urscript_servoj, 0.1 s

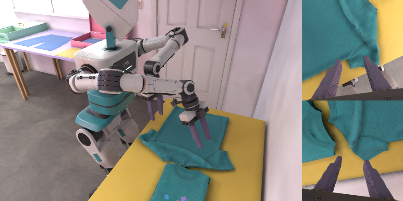R joints 115 22 -122 84 -88 61 -100, 623 -137 150, 42 -4 -91, 30 95 9, 51. L joints 112 3 -100 103 -76 77 80, 354 -59 149, 10 -1 -100, -30 -96 -2, 51. Torso joints 311. Base. Camera 752 -856 811, -40 74 -54, 88 47 -1
servoj([2.0001, 0.3802, -2.1252, 1.4648, -1.5293, 1.0581, -1.7421]) # right
rq_move(154) # right
servoj([1.9550, 0.0504, -1.7519, 1.7980, -1.3246, 1.3443, 1.3932]) # left
rq_move(154) # left
set_torso([0.311])
set_base([0.000, 0.000, 0.0000])

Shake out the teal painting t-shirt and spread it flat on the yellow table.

servoj([2.0364, 0.3757, -2.1102, 1.4938, -1.4658, 1.1490, -1.6661]) # right
servoj([1.9557, 0.1664, -1.7354, 1.8569, -1.3039, 1.3751, 1.2425]) # left
set_base([0.000, 0.000, 0.0001])
